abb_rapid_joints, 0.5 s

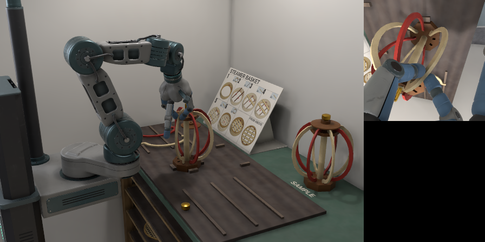R joints 58 -52 -28 130 -34 59 -103, 402 -49 244, 25 26 -93, -64 77 4, 3, tips 0 -11 157, 115 0 145, 0 11 158, -118 0 143. Torso joints 571. Base. Camera -287 -1317 753, 45 82 -35, 87 -49 -2
MoveAbsJ [57.9,-52.4,-27.8,130.3,-33.7,59.3,-103.3], vmax, fine, tool0;
g_MoveTo 3.0;
Set_thumb [0.0,-11.1,157.3];
Set_index [115.3,0.0,145.1];
Set_middle [0.0,10.9,157.9];
Set_ring [-118.4,0.0,143.2];
Set_torso [571.2];
Set_base [0.0,0.0,0.0];

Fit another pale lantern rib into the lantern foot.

MoveAbsJ [57.4,-52.4,-27.7,130.3,-33.3,59.2,-103.1], vmax, fine, tool0;
g_MoveTo 0.0;
Set_thumb [0.0,-9.0,156.3];
Set_index [115.4,0.0,145.1];
Set_middle [0.0,7.5,156.4];
Set_ring [-118.9,0.0,143.0];
